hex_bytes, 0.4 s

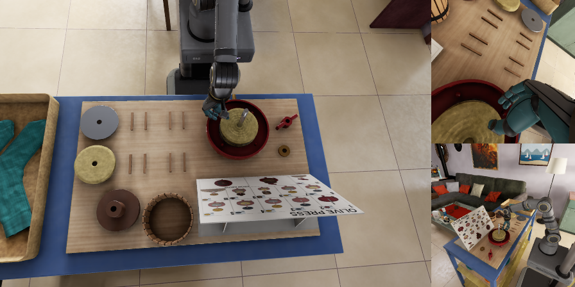R 82 753 336, 53 83 -16, -79 56 25, 32, tips 12 17 104, 17 62 105, 3 62 105. Base. Camera 1692, 8 95 31, 100 -9 0

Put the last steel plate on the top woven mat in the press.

8F8AAA61A5CF7A16E53657FF769801800894801800891801800800800
